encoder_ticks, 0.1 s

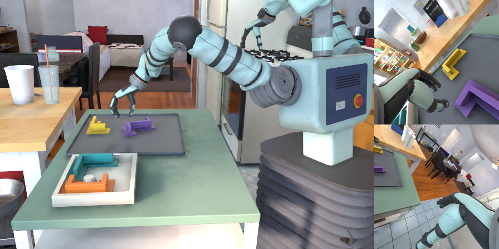R joints 145 41 -74 111 -115 115 -115, 339 46 1192, 0 0 -100, 100 0 0, 81, tips 13 -10 103, 18 89 104, 3 90 105. L joints -21 127 11 104 97 -70 117, 463 529 969, -1 1 -100, -46 -89 0, 30, tips 13 -18 105, 18 -61 105, 3 -61 105. Torso joints 200. Base. Camera -592 995 1345, 77 -54 -34, -57 -82 2
3697,2515,1206,3311,737,3351,734,81,13,-10,103,18,89,104,3,90,105,1805,3497,2177,3227,3154,1251,3381,30,13,-18,105,18,-61,105,3,-61,105,200,0,0,2048

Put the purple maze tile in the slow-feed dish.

3698,2514,1206,3310,737,3351,734,81,13,-10,103,18,89,104,3,90,105,1707,3606,2230,3181,3236,1254,3488,31,13,-18,105,18,-61,105,3,-61,105,200,0,0,2048
